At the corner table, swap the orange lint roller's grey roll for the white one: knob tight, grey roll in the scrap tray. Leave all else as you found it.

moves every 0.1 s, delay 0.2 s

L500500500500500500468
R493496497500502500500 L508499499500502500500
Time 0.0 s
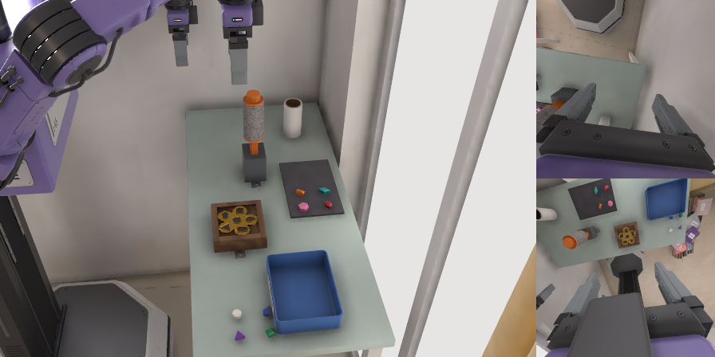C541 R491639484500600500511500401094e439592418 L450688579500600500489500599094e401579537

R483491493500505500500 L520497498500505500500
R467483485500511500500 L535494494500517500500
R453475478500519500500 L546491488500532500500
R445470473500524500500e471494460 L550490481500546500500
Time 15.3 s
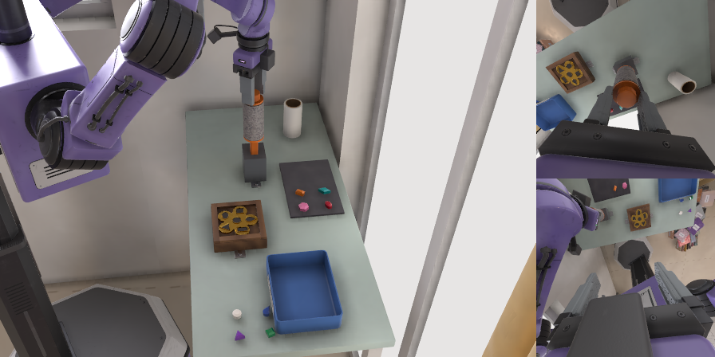C541 R472622503500600500511500401094e471591423 L496687531500600500563500578042e425624574

L500500500500566500500
L500500500500567500500e503523506
L500500500500567500500
L500501500500567500500e503523503
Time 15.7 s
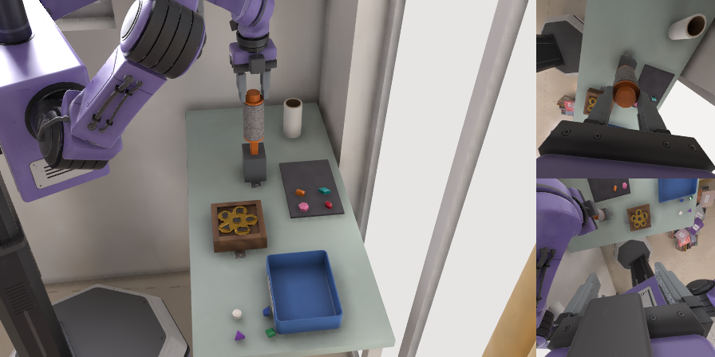C541 R472622503500600500511500401094e471591423 L496687531500600500600500506042e426631576

L500500500500566500500
L500500500500566500500e502521501
L500500500500566500500
L499500499500567500500e504523498
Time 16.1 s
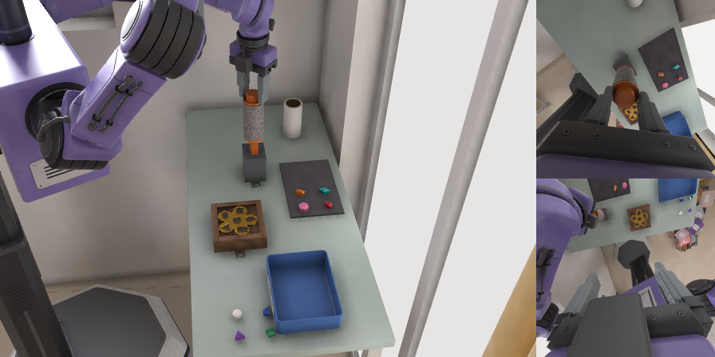C541 R472622503500600500511500401094e471591423 L496687531500600500571500430042e426639577

L500500500500567500500
L500500500500567500500e503522496
L500501500500566500500
L500500500500566500500e502522494
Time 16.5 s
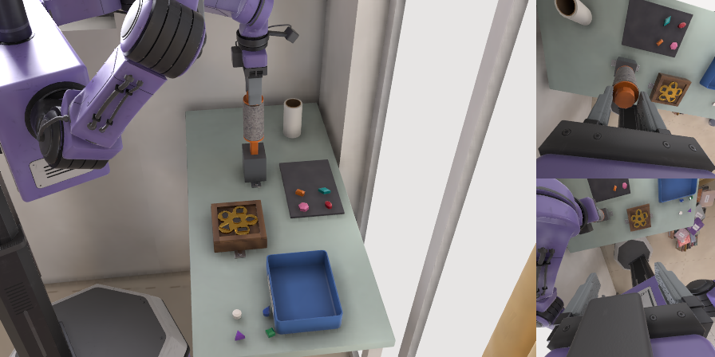C541 R472622503500600500511500401094e471591423 L496687531500600500496500400042e427647577

L500499500500565500500
L499500499500561500500e502521492
L499501500500553500500
L500501500500535500500
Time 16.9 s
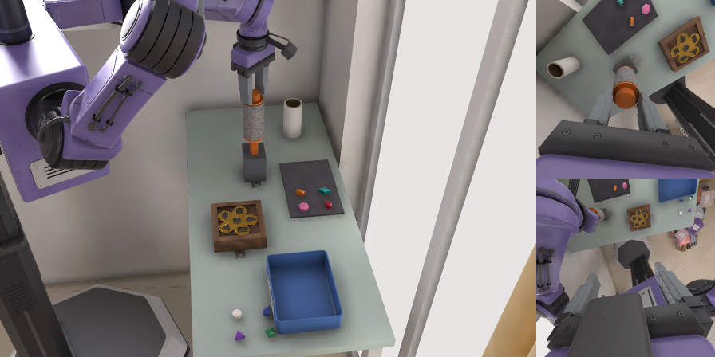C541 R472622503500600500511500401094e471591423 L496687531500600500424500435042e428654575

hold
L500500500
hold
hold
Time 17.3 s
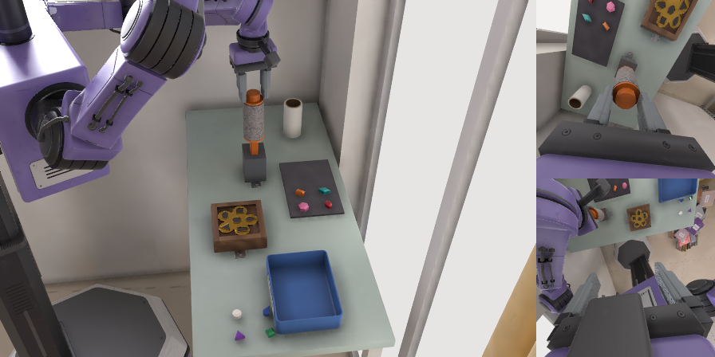C541 R472622503500600500511500401094e471591423 L496687531500600500405500470042e428657574

L500500500500492500460
L500500500500482500460
L500500500500469500467e500492503
L500499500500459500500
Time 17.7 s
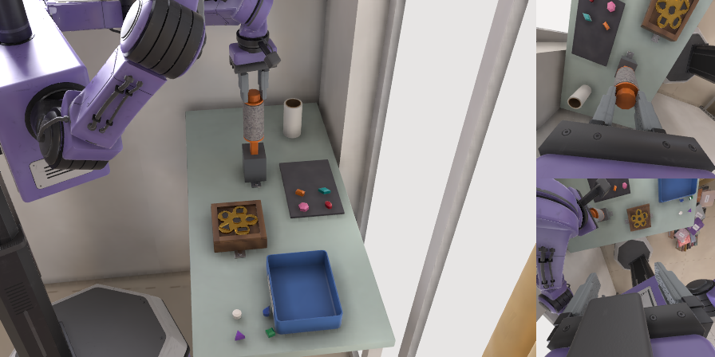C541 R472622503500600500511500401094e471591423 L496687531500600500408500462030e428656574

L500499500500448500500
L500499500500440500500e498482506
L499499500500435500500
L499500500500433500500e499480503
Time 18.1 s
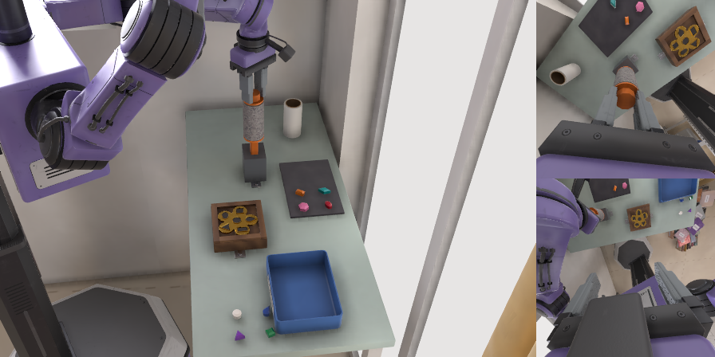C541 R472622503500600500511500401094e471591423 L496687531500600500445500416030e428650576

L499500500500433500500
L500500500500433500500e498480502
L500500500500433500500
L500500500500433500500e499481499
